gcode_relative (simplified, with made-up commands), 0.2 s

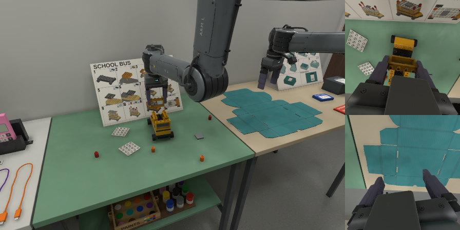R 170 -290 965, 0 0 -100, 0 -100 0, 94. L 418 168 915, 0 0 -100, -38 -93 0, 63. Base. Camera -282 600 1332, 69 -51 -51, -60 -80 0

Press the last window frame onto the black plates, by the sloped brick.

T2 G91 G1 X-0.3 Y-0.5 Z-5.0 A0.0 B0.0 C0.0 S52.6
